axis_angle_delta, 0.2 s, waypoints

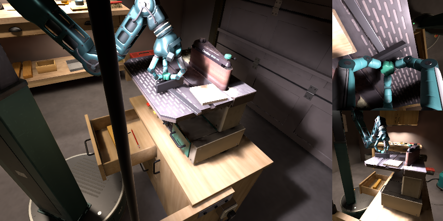R 200 -449 993, 0 0 -100, 11 99 0, 34, tips 0 -25 136, 22 13 136, -22 13 137. Camera -385 -632 1344, 74 22 -64, 32 -95 4

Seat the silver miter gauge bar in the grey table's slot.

position: 0.0 0.0 -0.5; rotation: -0.82 -0.56 0.10 0.1; gripper: 3.5; thumb: 0.0 -0.1 0.0; index: 0.0 0.0 0.1; middle: -0.1 0.0 0.0
